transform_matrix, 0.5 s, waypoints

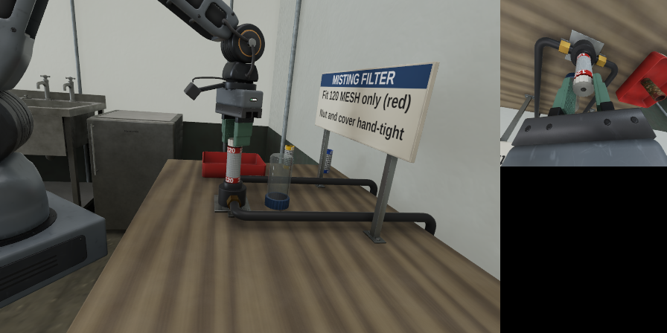R 407 -230 156, 0 0 -100, 34 94 0, 31. Base. Camera -89 -548 264, 84 47 -28, 51 -86 8
matrix: -0.939 0.344 0.000 0.407 0.344 0.939 0.004 -0.230 0.001 0.004 -1.000 0.156; gripper: 0.031
base: 0.000 0.000 0.000

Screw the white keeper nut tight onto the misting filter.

matrix: -0.942 0.336 0.000 0.408 0.336 0.942 0.004 -0.229 0.001 0.004 -1.000 0.155; gripper: 0.043
